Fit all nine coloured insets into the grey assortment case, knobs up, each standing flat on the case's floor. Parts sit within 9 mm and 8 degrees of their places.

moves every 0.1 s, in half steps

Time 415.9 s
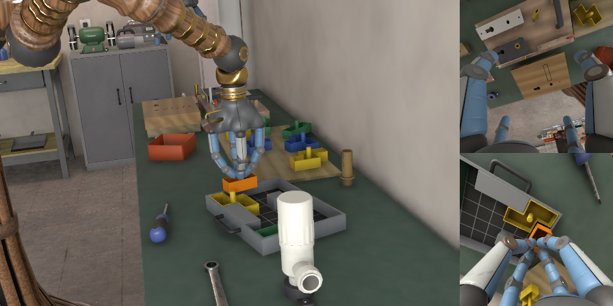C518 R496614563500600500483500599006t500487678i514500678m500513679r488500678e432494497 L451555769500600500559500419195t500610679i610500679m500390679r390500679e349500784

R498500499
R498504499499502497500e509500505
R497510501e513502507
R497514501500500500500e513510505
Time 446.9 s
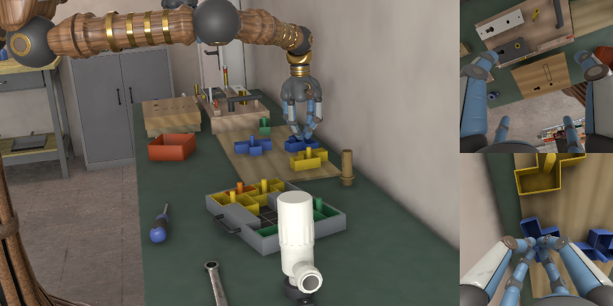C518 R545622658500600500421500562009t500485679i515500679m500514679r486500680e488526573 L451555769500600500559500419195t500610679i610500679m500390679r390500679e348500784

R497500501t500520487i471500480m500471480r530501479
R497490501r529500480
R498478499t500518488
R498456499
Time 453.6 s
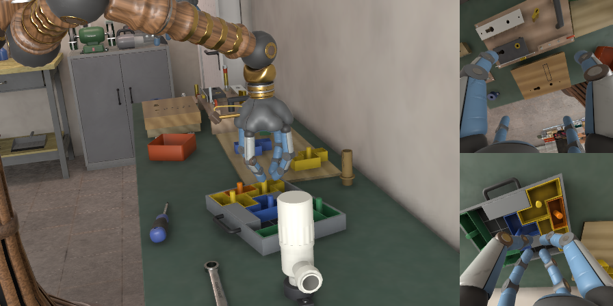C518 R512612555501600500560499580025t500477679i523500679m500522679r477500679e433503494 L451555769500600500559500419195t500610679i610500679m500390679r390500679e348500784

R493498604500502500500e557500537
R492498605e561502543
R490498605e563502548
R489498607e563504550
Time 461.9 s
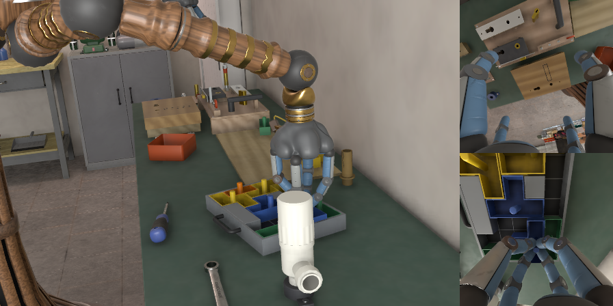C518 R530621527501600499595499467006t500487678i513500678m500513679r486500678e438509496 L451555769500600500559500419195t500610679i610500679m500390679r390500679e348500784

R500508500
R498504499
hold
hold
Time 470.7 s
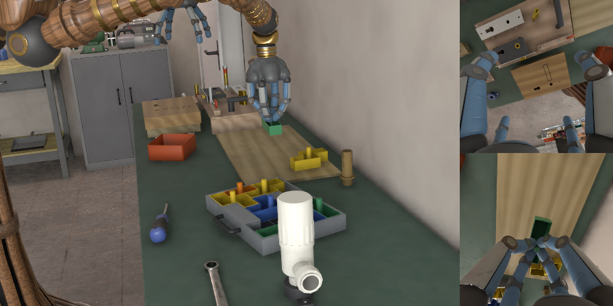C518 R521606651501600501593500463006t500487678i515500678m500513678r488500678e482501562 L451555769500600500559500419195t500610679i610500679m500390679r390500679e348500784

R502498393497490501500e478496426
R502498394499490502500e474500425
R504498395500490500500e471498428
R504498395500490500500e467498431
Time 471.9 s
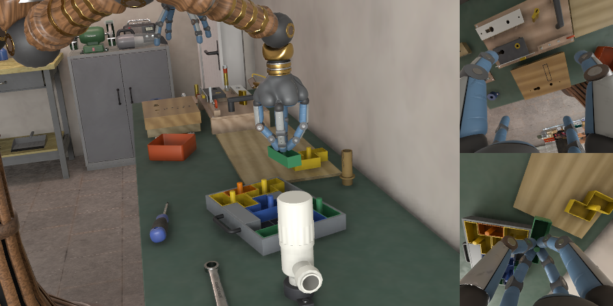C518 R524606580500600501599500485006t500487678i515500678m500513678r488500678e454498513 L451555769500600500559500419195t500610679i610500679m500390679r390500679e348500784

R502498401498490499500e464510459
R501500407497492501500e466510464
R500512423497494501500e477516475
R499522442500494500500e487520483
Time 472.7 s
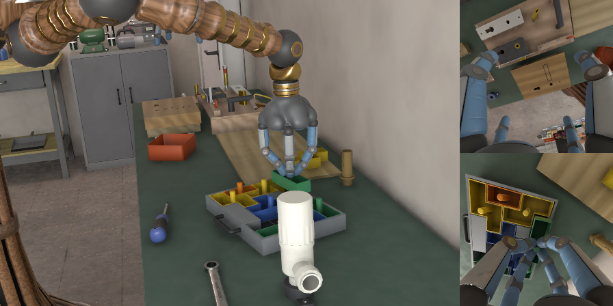C518 R526613557500600500600500493006t500487678i515500678m500513678r488500678e444504502 L451555769500600500559500419195t500610679i610500679m500390679r390500679e348500784

R496506501
R496502501
hold
hold
Rm502473482r527499481
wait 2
R497496503
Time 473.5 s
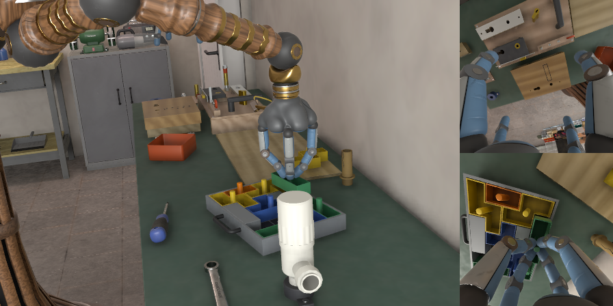C518 R525614557500600500600500493006t500487678i515500678m500513678r488500678e445505502 L451555769500600500559500419195t500610679i610500679m500390679r390500679e348500784

hold
hold
hold
R501502498499502502500
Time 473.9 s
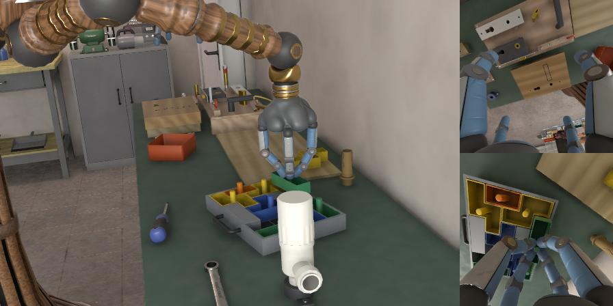C518 R525614557500600500600500492006t500487678i515500678m500513678r488500678e445505502 L451555769500600500559500419195t500610679i610500679m500390679r390500679e348500784

R501506496499504504500
R498510499
R497516501
R497520501500500500500
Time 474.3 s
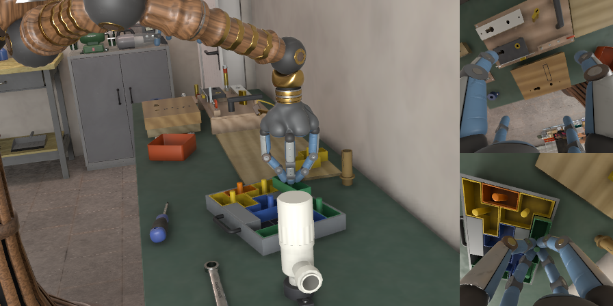C518 R526618556498600499600502491006t500487678i515500678m500513678r488500678e446507503 L451555769500600500559500419195t500610679i610500679m500390679r390500679e348500784

R497522501e513514507
R498520499e511512506
R496516499e511512506
R497510501
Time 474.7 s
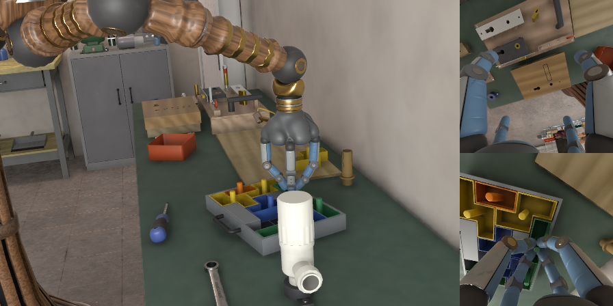C518 R526622556498600499600502491006t500487678i515500678m500513678r488500678e448509503 L451555769500600500559500419195t500610679i610500679m500390679r390500679e348500784

R497504501
hold
hold
hold
R498500499t500510494i485501491m501486491r515499491
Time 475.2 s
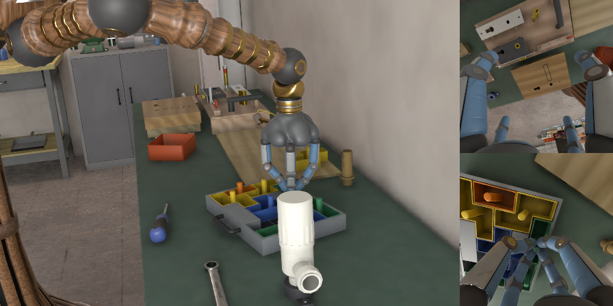C518 R526623556498600499600502491006t500487678i515500678m500513678r488500678e448510503 L451555769500600500559500419195t500610679i610500679m500390679r390500679e348500784

Rt500501500i499500500m500499500r501500500
R496500501t500499500i501500500m500501500r499500500
Rt500498500i501500500m500501500r499500500
Rt500498499i502500499m500501499r498500499
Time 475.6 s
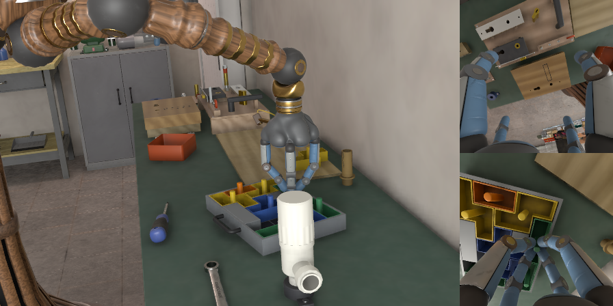C518 R526623556498600499600502491011t500485678i517499679m500515679r486500679e448510503 L451555769500600500559500419195t500610679i610500679m500390679r390500679e348500784

R497498501t500497499i502500499m500502499r498500499
R497488501t500492500i507500499m500508499r490500499
R497474501t500492501i506500500m500508500r491500500
R498462506500502500500t500496501i504500501m500506501r493500501
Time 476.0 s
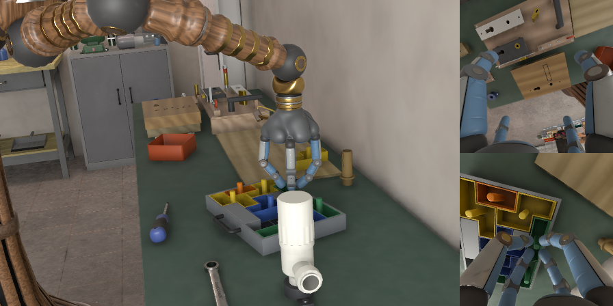C518 R526620557498600499600502490025t500477679i523500678m500522678r478500678e447509503 L451555769499600500559500419195t500610679i610500679m500390679r390500679e348500784

R501454515500504500500
R506458532500506500500e518478521
R512468549500510500500e531484532
R518482568500514500500e543496541
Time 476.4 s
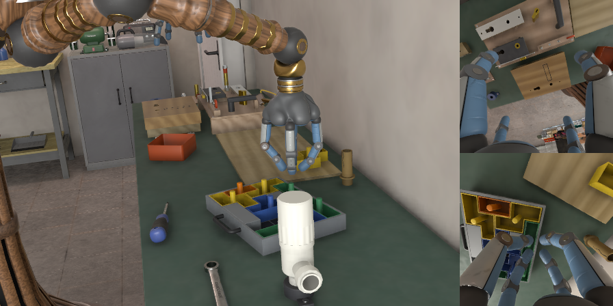C518 R528612565498600500599502484026t500477679i523500679m500523679r477500679e450504506 L451555769500600500559500419195t500610679i610500679m500390679r390500679e348500784

R523494583501518498500e552502551
R525498590501520498500
R523498591501520498500
R522496593501520498500
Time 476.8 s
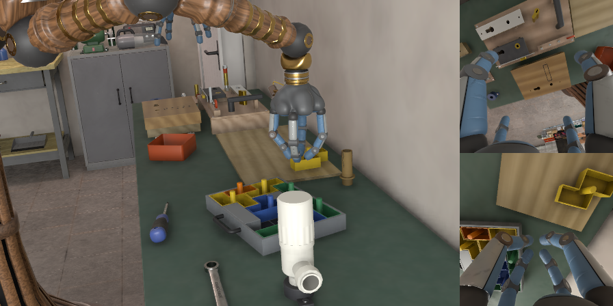C518 R534612585498600500595502469026t500477679i523500679m500523679r477500679e461505517 L451555769499600500559500419195t500610679i610500679m500390679r390500679e348500784

R524496594501520498500e555506571
R524498594501518498500
R524498592501518498500
R524498587499518497500
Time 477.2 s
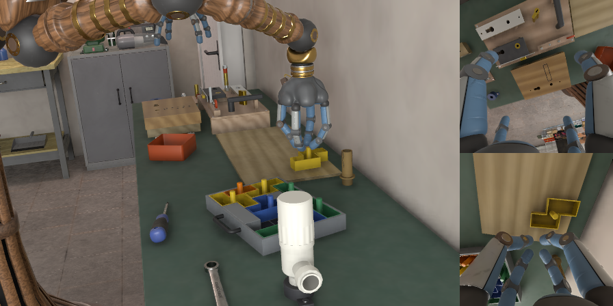C518 R541612605499600500590501455026t500477679i523500679m500523679r477500679e471506532 L451555769500600500559500419195t500610679i610500679m500390679r390500679e348500784

R520496581499518497500e540508572
R514498567501514498500e533508563
R511502551501510498500e524514547
R507508532501508498500e518516534
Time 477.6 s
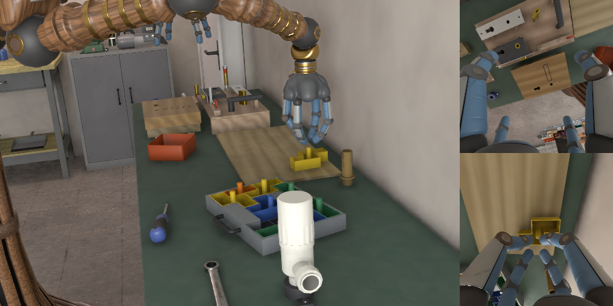C518 R544613619499600500585500447026t500477679i523500679m500523679r477500679e478508544 L451555769500600500559500419195t500610679i610500679m500390679r390500679e348500784

R504510518
R500508506
R497504503501500498500
R496500501
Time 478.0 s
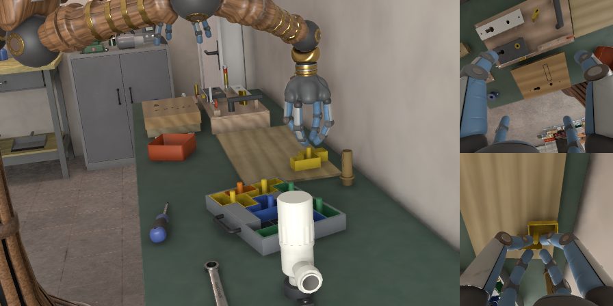C518 R545615621500600500584500446026t500477679i523500679m500523679r477500679e479509546 L451555769500600500559500419195t500610679i610500679m500390679r390500679e348500784

hold
hold
hold
R497512501t500505500i495500500m500495500r505500500
R497524501
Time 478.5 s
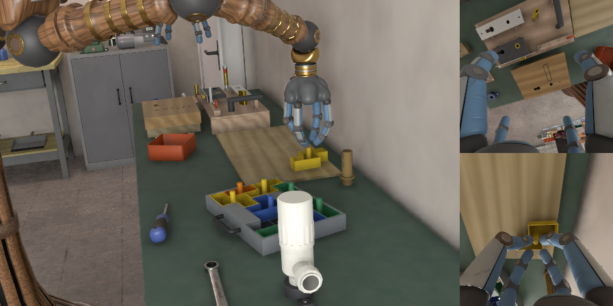C518 R545616621500600500584500446024t500478679i523500679m500523679r478500679e479510546 L451555769500600500559500419195t500610679i610500679m500390679r390500679e348500784

R496528501t500505500i495500500m500495500r505500500
R497524501t500505500i494500500m500495500r506500500
R498516499t500505500i494500500m500495500r505500500
R496508499t500505500i494500500m500494500r506500500
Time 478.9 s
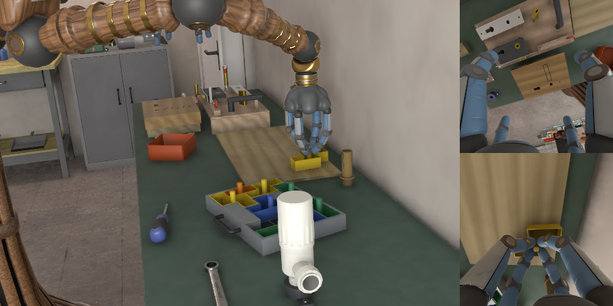C518 R545622621500600500584500446012t500485679i516500680m500517679r484500679e480514547 L451555769500600500559500419195t500610679i610500679m500390679r390500679e348500784

Rt500501500i494500500m500497500r506500500
R496500501t500504497i493500496m500493496r507500496
Rt500512492i482500488m500482488r518500488
Rt500519488i472501480m500472481r527500480
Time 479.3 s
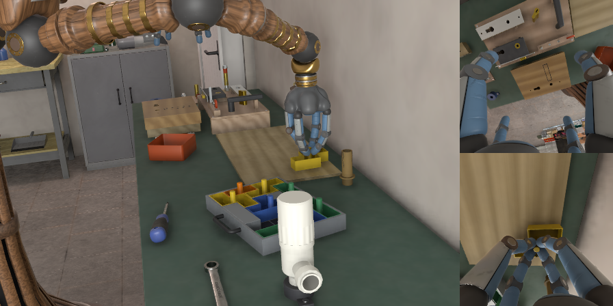C518 R545623621500600500584500446008t500487678i514499679m500515679r486500679e480514547 L451555769500600500559500419195t500610679i610500679m500390679r390500679e348500784

R498490499t500519488i471501479m500472480r528500480e503496510
R498476499e501486509
R496456501i472500480
R496440499
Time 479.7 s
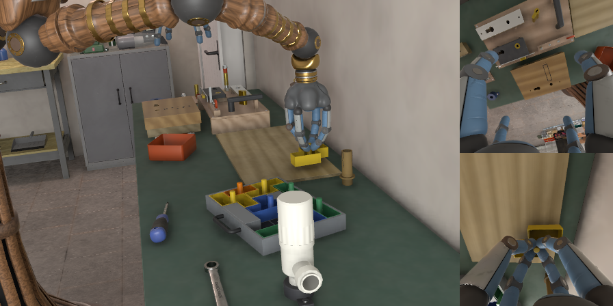C518 R545618621500600500584500446007t500488678i513500679m500514678r487500679e479511546 L451555769499600500559500419195t500610679i610500679m500390679r390500679e348500784

R494434494
R491442484e491470495
R488460468500498500500
R482478451500496500500
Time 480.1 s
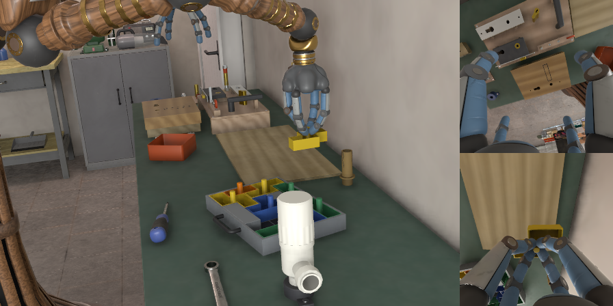C518 R543606617501600500584499446007t500488678i513499679m500514678r487500679e476503542 L451555769500600500559500419195t500610679i610500679m500390679r390500679e348500784

R474490431500496500500
R466496416499496502500e467492444
R465498409499494502500e460490439
R464496406500494500500e456492438
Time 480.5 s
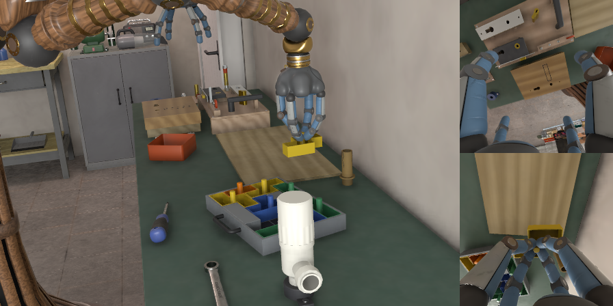C518 R537606599500600500586500450007t500488678i513499679m500514678r487500679e467500528 L451555769500600500559500419195t500610679i610500679m500390679r390500679e348500784

R464496406500494500500e454494439
R464498406499494502500e453496443
R464498404499494502500e452498444
R466498405500496500500e451498448
